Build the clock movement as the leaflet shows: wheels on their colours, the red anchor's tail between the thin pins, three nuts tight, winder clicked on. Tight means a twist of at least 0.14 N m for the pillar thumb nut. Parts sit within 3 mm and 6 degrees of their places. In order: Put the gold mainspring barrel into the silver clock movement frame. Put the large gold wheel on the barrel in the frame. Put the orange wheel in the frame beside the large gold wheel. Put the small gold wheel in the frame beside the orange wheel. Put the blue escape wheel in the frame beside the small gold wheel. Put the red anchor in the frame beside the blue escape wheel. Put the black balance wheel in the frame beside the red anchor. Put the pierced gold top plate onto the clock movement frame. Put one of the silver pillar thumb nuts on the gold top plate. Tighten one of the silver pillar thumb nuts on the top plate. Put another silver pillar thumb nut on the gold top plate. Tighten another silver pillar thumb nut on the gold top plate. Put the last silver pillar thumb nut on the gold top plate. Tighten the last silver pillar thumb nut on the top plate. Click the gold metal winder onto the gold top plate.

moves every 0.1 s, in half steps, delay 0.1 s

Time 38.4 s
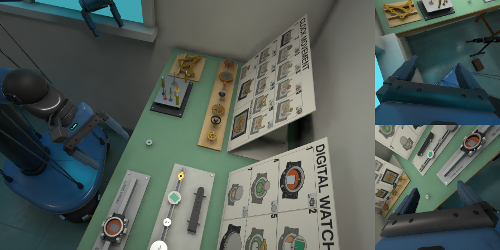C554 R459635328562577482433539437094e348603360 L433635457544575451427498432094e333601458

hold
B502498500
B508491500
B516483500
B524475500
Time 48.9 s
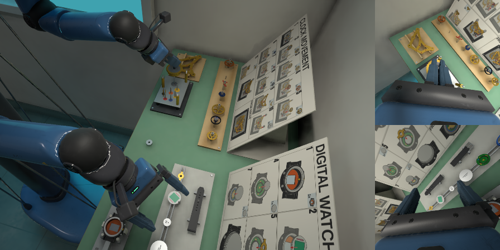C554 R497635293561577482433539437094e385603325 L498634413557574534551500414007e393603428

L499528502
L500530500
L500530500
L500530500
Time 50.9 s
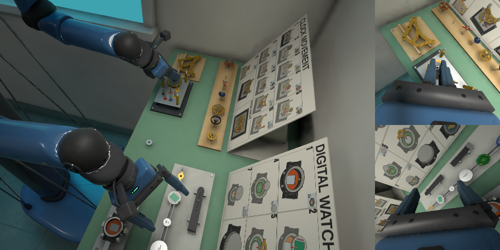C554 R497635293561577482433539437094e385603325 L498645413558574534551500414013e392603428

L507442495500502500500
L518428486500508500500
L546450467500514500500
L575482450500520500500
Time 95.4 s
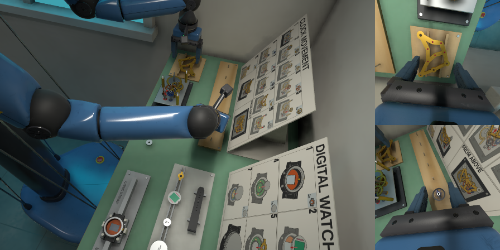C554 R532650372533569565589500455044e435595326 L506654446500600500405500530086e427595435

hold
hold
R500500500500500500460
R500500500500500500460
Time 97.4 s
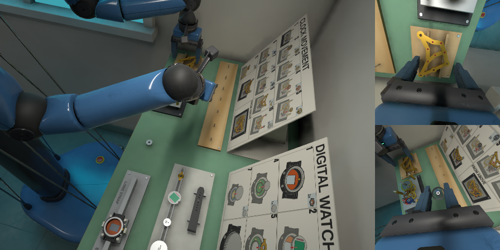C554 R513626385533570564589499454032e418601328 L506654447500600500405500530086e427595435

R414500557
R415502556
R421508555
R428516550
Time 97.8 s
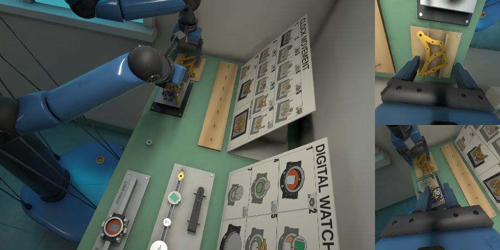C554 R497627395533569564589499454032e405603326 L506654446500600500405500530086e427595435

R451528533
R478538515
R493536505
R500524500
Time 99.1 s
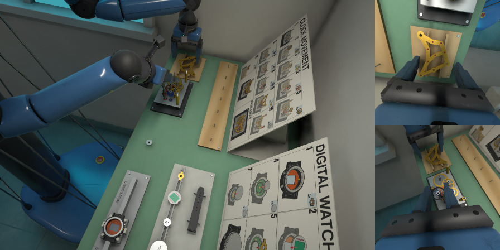C554 R488636402533569564589500455032e400603324 L506654446500600500405500530086e427595435

R500516500
R500518500
R498522499
R498526499
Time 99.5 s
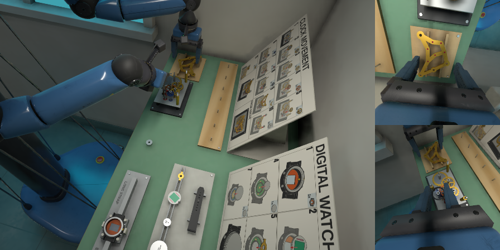C554 R488641402533569564589500455032e399603324 L506654446500600500405500530086e427595435

R500524500
R500518500
R500508500
hold
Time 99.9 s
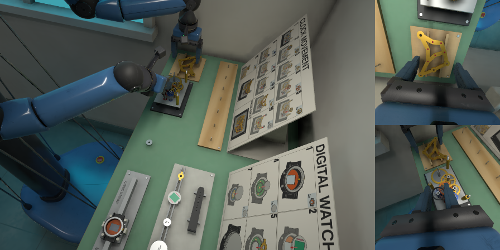C554 R488644402533569564589500455032e399603324 L506654446500600500405500530086e427595435

hold
R498502499500500500510
R500502500500500500506
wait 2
R500498500
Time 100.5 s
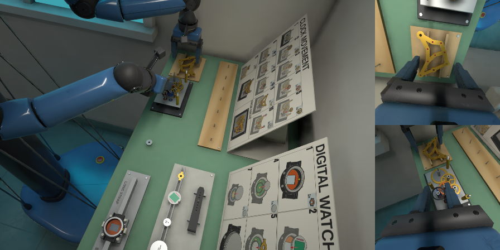C554 R488645401533569564589500455042e399603324 L506654446500600500405500530086e427595435

hold
hold
hold
R500494500 L498494499
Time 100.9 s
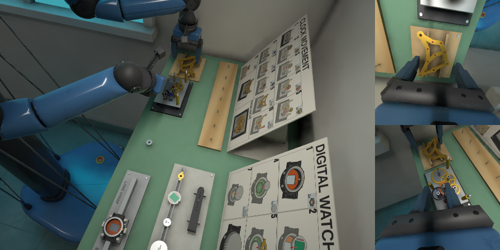C554 R488645401533569564589500455038e399603324 L506654446500600500405500530086e427595435

R500482500e500482500 L498482499e500482500
R500468500e500464500 L500468500e500464500
R499460502e500456500 L500460500e503456500
R497462500e500462500 L497462500e500462500
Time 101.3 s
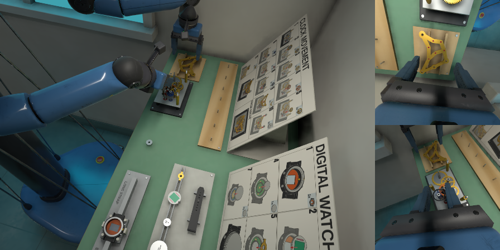C554 R488637402533569564589500455038e399597324 L506647446500600500405500530086e427589435

R498474499e500474500 L500474500e500474500
hold
hold
L500500500
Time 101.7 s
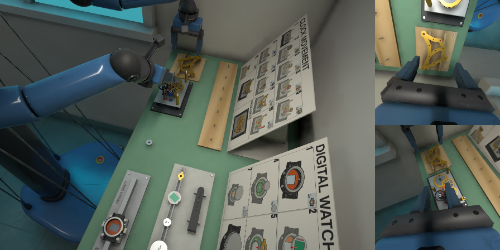C554 R488635401533569564589500455038e399594324 L506645446500600500405500530086e427586435

hold
hold
R500482500 L498510499
R501462498 L499524502
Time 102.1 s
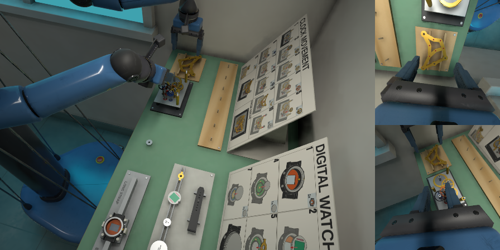C554 R488634401533569564589500455038e399594324 L506646446500600500405500530086e427586435

R506438492493504499500 L499534502502498501500
R515422481487510500500 L500534500
R532428459482516496500 L500526500
R548442439478518495500 L500516500
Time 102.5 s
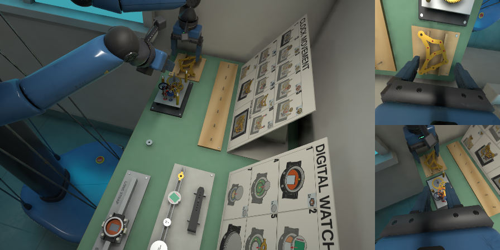C554 R492619397538574556586494449038e401594325 L506653447500600500404500530086e427586435

R559464425478518495500 L500508500
R566480417481518495500
R565490414481518495500
R565490414482516494500 L500500500
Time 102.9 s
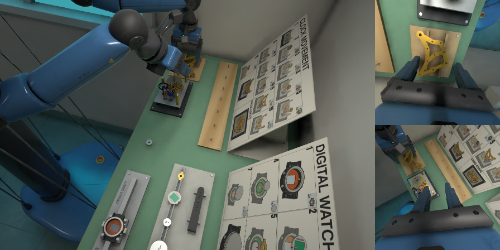C554 R505614379547579539578483440038e408593327 L506654447500600500404500530086e428586435

R565490414482516494500
R565490414481518492500
R565490414481518492500
R566490417483516492500
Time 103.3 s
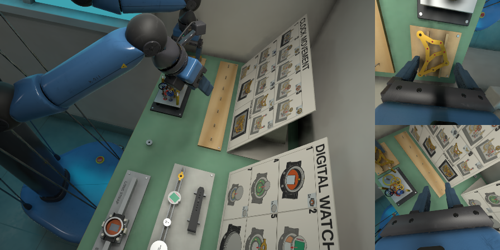C554 R519612360555581521569471433038e415592327 L506654447500600500404500530086e428586435

R563490420486514492500
R558490423488512493500
R545492439491508495500
R533498455495504496500
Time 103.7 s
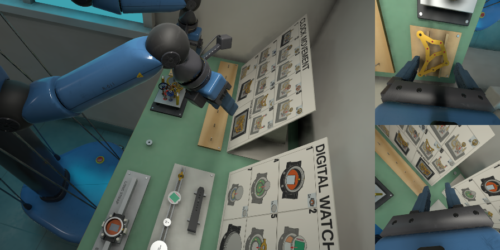C554 R532610344560579510561462431038e423590326 L506654447500600500404500530086e428586435

R518506474
R507510491
R501508498
R500504500
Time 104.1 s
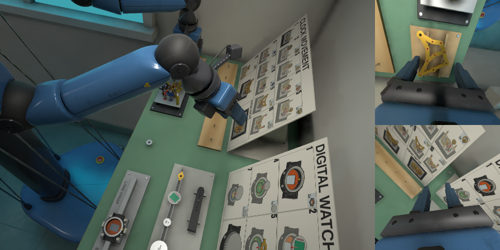C554 R535612341561579509561461431038e424590326 L506654447500600500404500530086e428586435

hold
hold
hold
L500512500500500500492
L501526498500502500500
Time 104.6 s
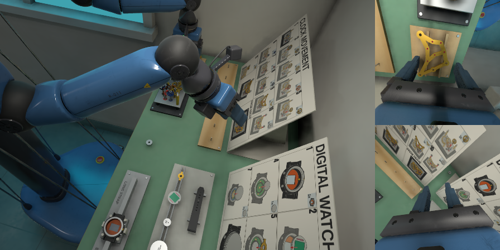C554 R535612341561579509561461431038e424590326 L506655447500600500404500530086e428585435

L498528499
L498522499
L500514500
L500506500
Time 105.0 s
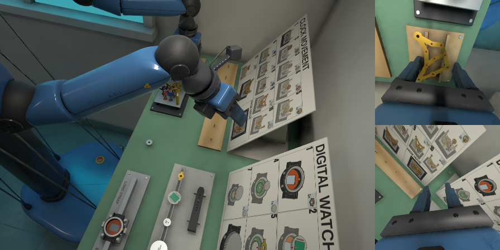C554 R535612341561579509561461431038e424590326 L506660446500600500405500530078e429585435

hold
hold
L500500500500500500460
L500500500500500500460
L500500500500500500460
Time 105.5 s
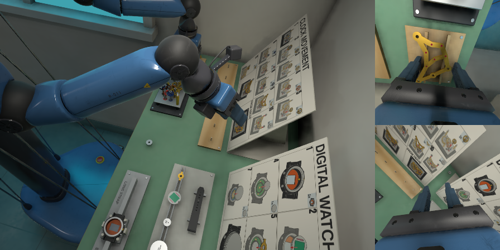C554 R535612341561579509561461431038e424590326 L506660446500600500405500530069e429585435

L498500499500500500460
L498500499500500500490
L500500500500500500490
L500500500500500500490
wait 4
L500484500
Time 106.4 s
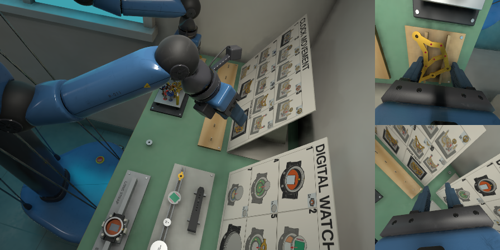C554 R535612341561579509561461431038e424590326 L506660446499600500405499530067e429585435

L500464500500500497500
L500438497499500494500
L497418490499500492500
L494416469498500483500
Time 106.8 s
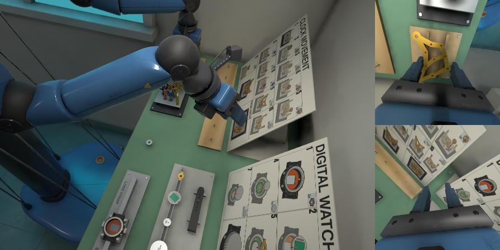C554 R535612341561579509561461431038e424590326 L506648446504600500405504530067e425587435

L486428446499500476500
L475454425
L468478411500500500500
L465494406500500513500
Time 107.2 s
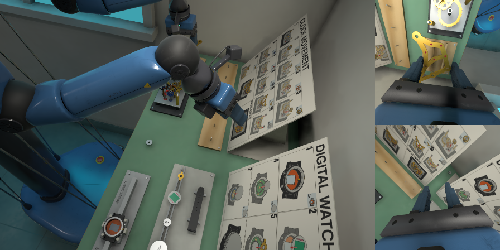C554 R535612341561579509561461431038e424590326 L501637430514599500406513530067e414591430

L465500406500500520500
L466500410500500520500
L469500417500500513500
L474506436499500507500
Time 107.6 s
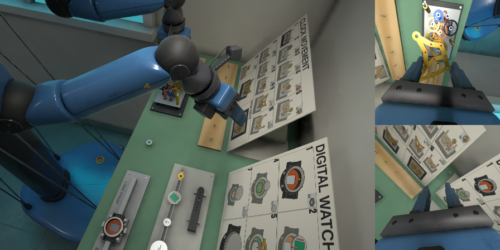C554 R535612341561579509561461431038e424590326 L495637413502600500405502530067e415590425

L482512455
L490514477
L498516493
L500512500
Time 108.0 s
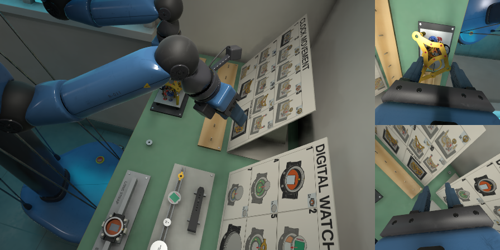C554 R535612341561579509561461431038e424590326 L492640405500600500405500530067e415590424

L502504501
hold
hold
hold
